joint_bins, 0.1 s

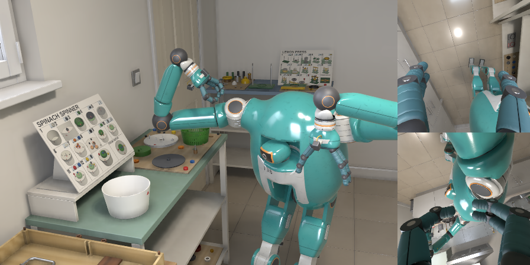R joints 68 70 34 124 -15 111 105, 161 -258 355, -29 62 -73, -96 -16 24, 27, tips 0 -23 129, 12 21 131, -12 21 131. L joints 110 87 -57 117 -64 105 -28, 390 260 234, 0 0 -100, 0 -100 0, 126, tips 0 75 145, 12 -74 147, -12 -74 147. Torso joints 433. Base. Camera 1492 643 775, -75 -57 -33, -59 80 -5

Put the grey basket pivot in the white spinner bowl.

136 113 134 128 142 126 112 54 128 128 128 128 128 128 128 128 128 128 128 128 128 128 128 128 255 128 128 128 128 128 128 128 128 128 128 128 128 128
